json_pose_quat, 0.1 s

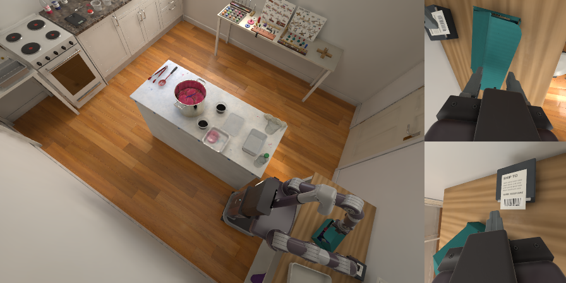R 693 -51 153, 60 38 -70, 11 -91 -40, 0. L 501 93 210, 31 -6 -95, -88 37 -31, 54. Base. Camera -472 -309 1635, -11 39 -91, 89 44 8
{"right": {"position": [0.693, -0.051, 0.153], "rotation": [0.213, -0.923, 0.016, -0.320], "gripper": 0.000}, "left": {"position": [0.501, 0.093, 0.210], "rotation": [0.115, -0.551, 0.819, -0.114], "gripper": 0.054}, "base": [0.000, 0.000, 0.000]}

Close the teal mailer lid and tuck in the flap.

{"right": {"position": [0.686, -0.037, 0.144], "rotation": [0.185, -0.925, -0.163, -0.288]}, "left": {"position": [0.518, 0.071, 0.211], "rotation": [0.120, -0.522, 0.835, -0.126]}}
